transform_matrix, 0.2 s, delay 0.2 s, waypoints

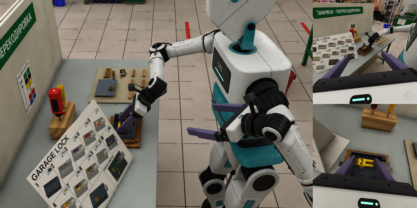R 535 -98 50, 62 -11 -78, -18 -98 0, 77. L 274 247 319, 53 -75 -41, -78 -62 13, 128. Base. Camera 573 1113 1043, -13 -80 -59, -99 16 0
right matrix: 0.766 -0.180 0.617 0.535 -0.139 -0.984 -0.115 -0.098 0.628 0.002 -0.778 0.050; gripper: 0.077
left matrix: 0.346 -0.776 0.528 0.274 -0.250 -0.618 -0.745 0.247 0.904 0.126 -0.408 0.319; gripper: 0.128
base: 0.000 0.000 0.000

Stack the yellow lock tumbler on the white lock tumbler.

right matrix: 0.765 -0.180 0.618 0.534 -0.139 -0.984 -0.114 -0.098 0.628 0.002 -0.778 0.040; gripper: 0.067
base: 0.000 0.000 -0.001
